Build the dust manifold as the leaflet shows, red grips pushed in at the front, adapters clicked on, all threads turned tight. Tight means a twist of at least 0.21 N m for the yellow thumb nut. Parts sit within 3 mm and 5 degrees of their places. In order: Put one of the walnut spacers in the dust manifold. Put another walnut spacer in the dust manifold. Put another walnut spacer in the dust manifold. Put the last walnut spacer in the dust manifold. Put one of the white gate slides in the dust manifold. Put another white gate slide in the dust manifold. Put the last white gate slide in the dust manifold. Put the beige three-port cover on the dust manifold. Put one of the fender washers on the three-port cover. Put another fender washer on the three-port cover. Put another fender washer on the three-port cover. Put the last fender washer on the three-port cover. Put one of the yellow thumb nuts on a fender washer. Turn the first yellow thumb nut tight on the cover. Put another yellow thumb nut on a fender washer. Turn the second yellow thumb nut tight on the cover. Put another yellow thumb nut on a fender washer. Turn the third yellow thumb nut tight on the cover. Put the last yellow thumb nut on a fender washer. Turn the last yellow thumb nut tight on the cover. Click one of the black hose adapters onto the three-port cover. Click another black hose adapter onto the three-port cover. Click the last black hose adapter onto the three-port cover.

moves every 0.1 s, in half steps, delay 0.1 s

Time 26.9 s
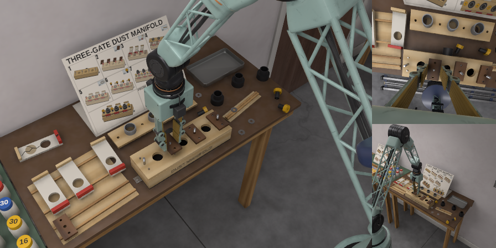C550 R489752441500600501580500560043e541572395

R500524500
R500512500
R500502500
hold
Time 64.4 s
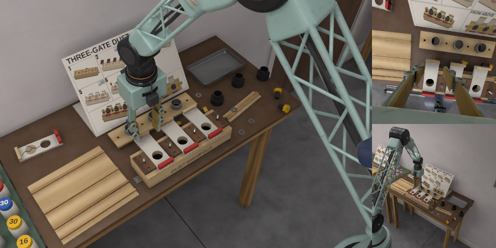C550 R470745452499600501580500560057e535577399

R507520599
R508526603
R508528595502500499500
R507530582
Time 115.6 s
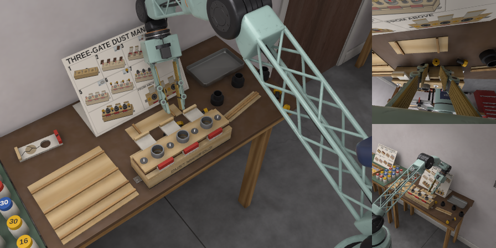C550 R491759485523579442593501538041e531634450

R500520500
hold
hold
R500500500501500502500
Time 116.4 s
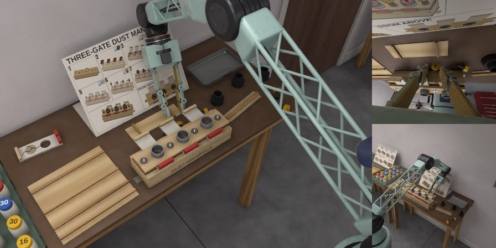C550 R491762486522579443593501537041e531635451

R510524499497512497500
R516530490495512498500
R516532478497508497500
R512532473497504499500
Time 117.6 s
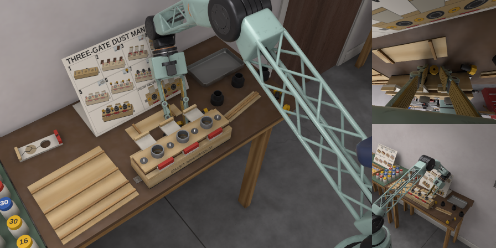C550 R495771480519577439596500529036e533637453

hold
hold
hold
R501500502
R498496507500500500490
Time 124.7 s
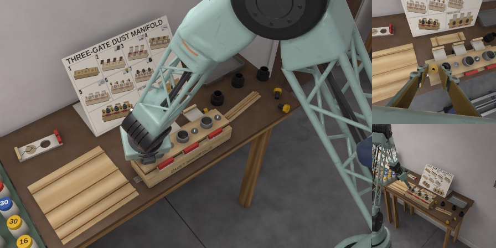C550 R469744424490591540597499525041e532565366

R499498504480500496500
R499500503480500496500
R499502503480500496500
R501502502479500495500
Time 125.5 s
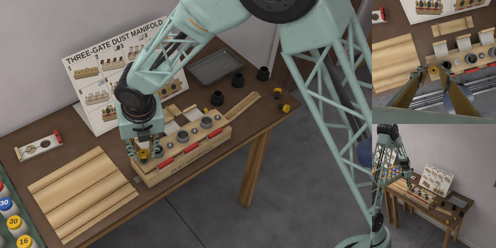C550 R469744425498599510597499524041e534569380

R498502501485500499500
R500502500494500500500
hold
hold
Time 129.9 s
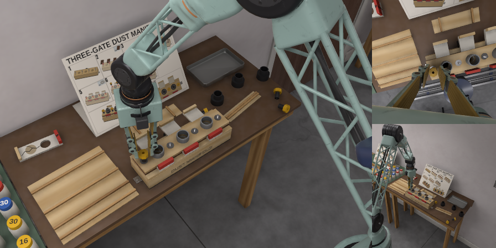C550 R468744430500600499597500525033e533572385

R500500462
R513500438
R516500454
R514500493
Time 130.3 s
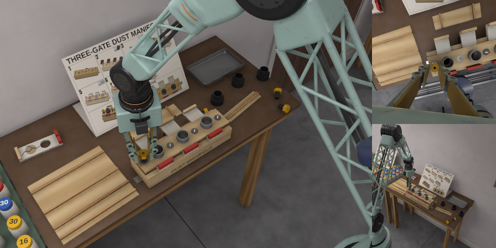C550 R469744421500600501597500525033e534569380

R501500540
R488500563
R485500548
R489500510
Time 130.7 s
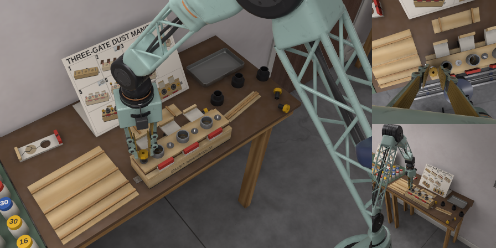C550 R468744430500600500597500525033e533572385

R500500462
R513502438
R516500454
R513498494
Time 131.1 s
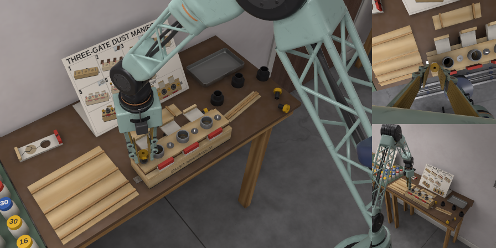C550 R469744421500600501597500525033e534569380

R502500542
R488500563
R485500548
R488500508
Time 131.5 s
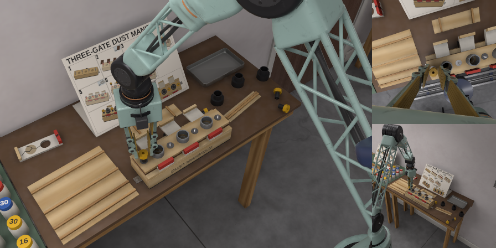C550 R468744430500600499597500525033e533572385

R500500462
R513502438
R515500452
R513500494
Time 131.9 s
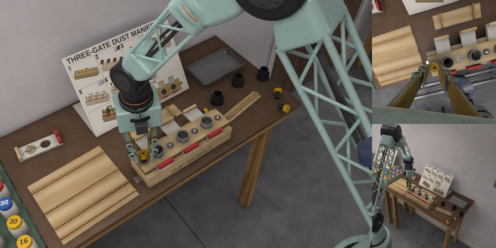C550 R469744421499600501597500525033e534569380

R501500540
R489500565
R485500548
R488500508
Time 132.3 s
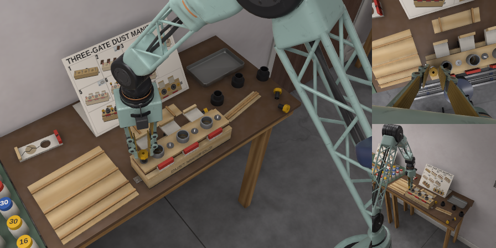C550 R468744430500600499597500525033e533572386

R500500462
R511502441
R508500468
R501500515
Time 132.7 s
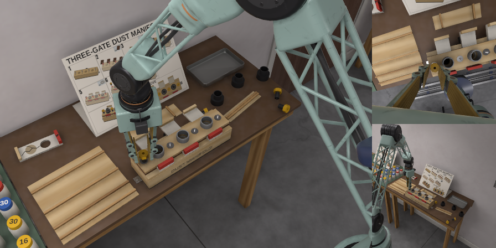C550 R469744422500600501597500525034e533569381

R497500528
hold
hold
hold
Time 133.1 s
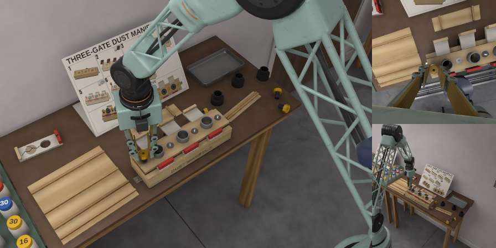C550 R469744426500600500597500525033e533570383

R500500500500500500489
hold
hold
hold
R500500500500504500500
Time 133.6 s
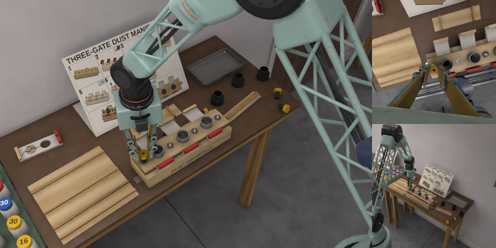C550 R469744425500600500597500525030e533570383

R500500500500526500500
R500500500500552500500
R500500500500564500500
R500500500500564500500
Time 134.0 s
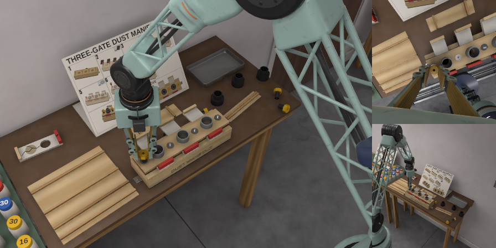C550 R469744425500600500600500499030e533570383

R501500502500564500500
R501500502500564500500
R500500500500564500500
R500500500500560500500
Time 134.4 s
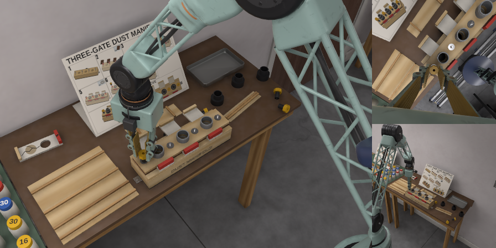C550 R469744426500600500588500452029e533570383

R500500500500538500490
hold
hold
hold
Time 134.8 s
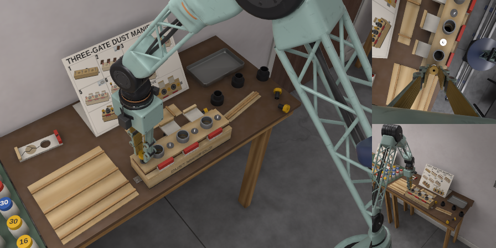C550 R469744426500600500575500434028e533570383

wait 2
R500500500500530500500
R500500500500558500500
R500500500501570502500
R500500500501570502500
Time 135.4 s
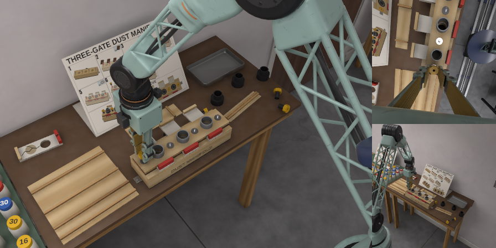C550 R469744426500600500554500416028e533570383

R500500500500572500500
R500500500500568500500
R500500500500544500500
hold
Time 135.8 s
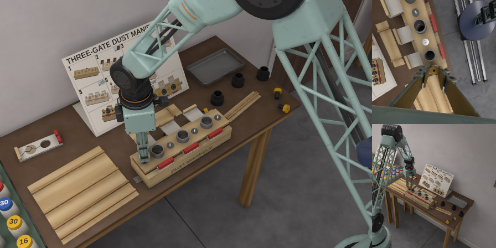C550 R469744425500600500514500401029e533570383

hold
hold
R498500501500504500512
hold
hold
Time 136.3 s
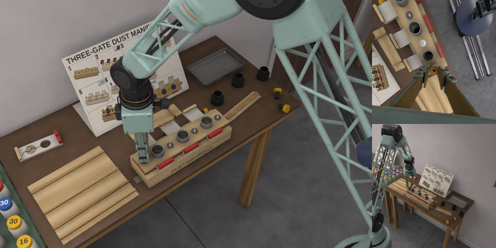C550 R469744426500600500508500400031e533570383

hold
R502494499
R502484499
R508470504500494500500
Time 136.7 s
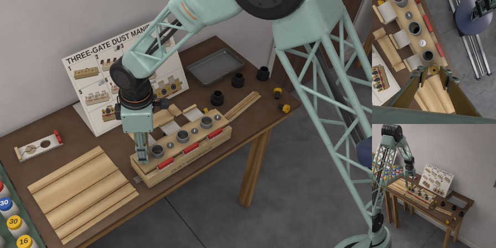C550 R469744426500600500506500400041e534570382

R518462511500486500500
R539468520500478500500
R558484533500470500500
R571498541498464501500
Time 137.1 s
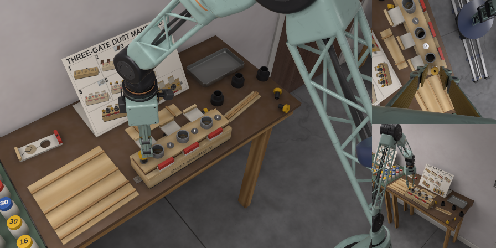C550 R475737429499600501519501402041e542565382

R579506545499460498500
R582508546499460498500
R582510546501462497500
R582510546501462497500
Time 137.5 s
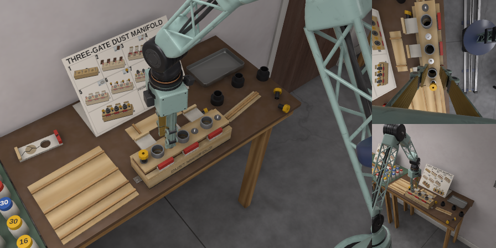C550 R491738438498600500546500411041e551563389

R583508543501460497500
R582508546501460497500
R582510546501462497500
R582510546503462497500
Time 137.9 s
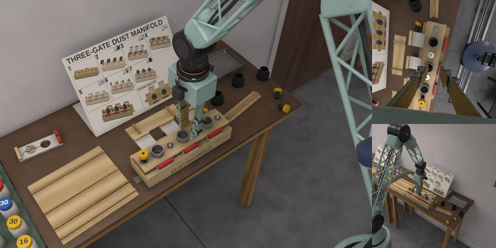C550 R507740447498600499568501426041e557562394

R582508546503462497500
R581508544503462497500
R582510546501462497500
R582508546501460496500
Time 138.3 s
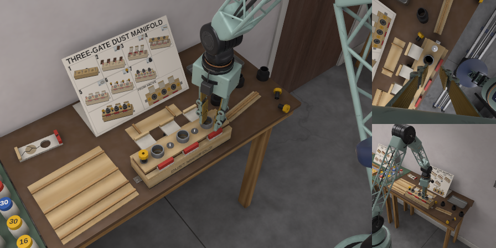C550 R526742458498600500588502452041e569562402

R582508546502460495500
R581510544503462497500
R583510545503462497500
R582510546503462497500
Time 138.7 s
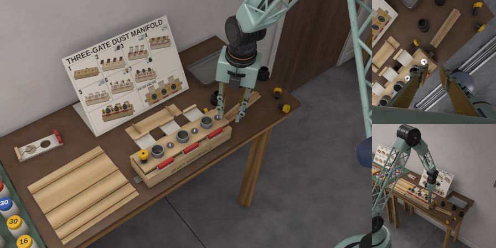C550 R544744467498600499598502479041e578563409

R582508546501462497500
R582510546501460497500
R582510546502460495500
R580508546503462497500
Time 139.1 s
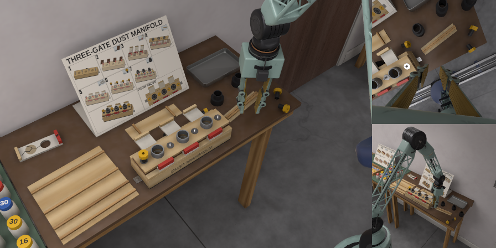C550 R561746477498600499600502509041e587565416

R582508546503462497500
R584510547503462497500
R581510544503462497500
R580510546503462497500
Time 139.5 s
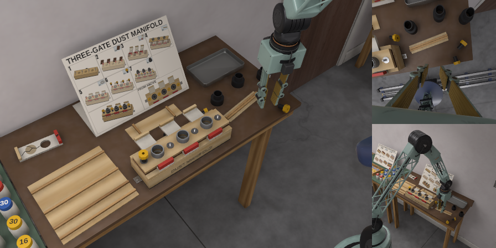C550 R579748487498600499593502537041e597567422

R580510546502460495500
R571520539502462495500
R557534531503466497500
R537544521501472497500
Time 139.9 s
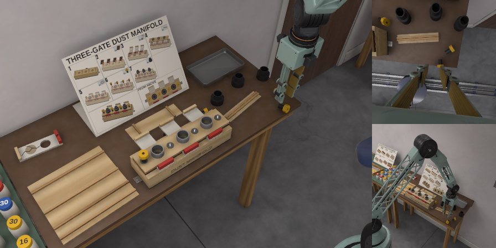C550 R595751496498600499578502562041e606572429

R517542511501482497500
R503530503503490497500
R500512500
hold
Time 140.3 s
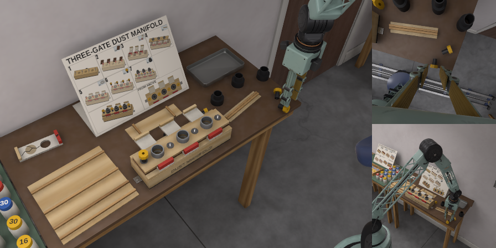C550 R598759498499600499570501572041e606575434

hold
hold
R500512500
R500524500
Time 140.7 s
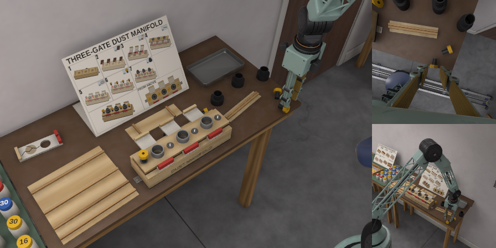C550 R598759498499600500570500572041e606576434

R498542501
R498548501
R500542500
R500526500
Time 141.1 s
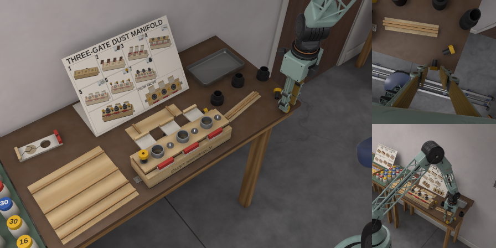C550 R598766498500600500570500572041e605580439

R499510498
R500504500
hold
R500500500500500500480
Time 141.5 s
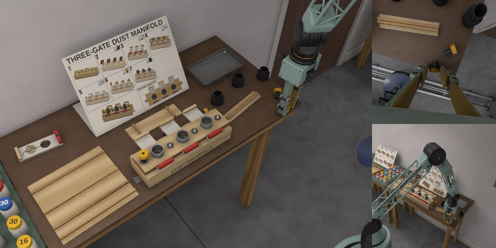C550 R598770498500600500570500572041e605582441

hold
R500500500
hold
hold
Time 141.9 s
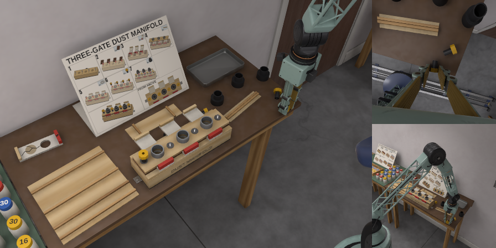C550 R598770498500600500570500572031e605582441

hold
R500498500
R500490500
R500478500
R495460498498502501500
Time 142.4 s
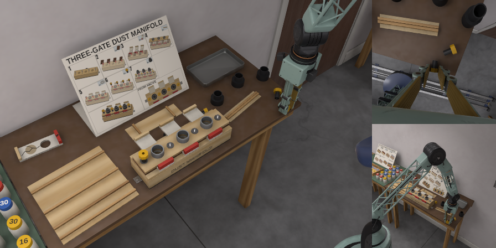C550 R598769498500600500570500572030e605582441

R488448496496504499500
R467446484489508500500
R444456473481512500500
R421464462473516501500
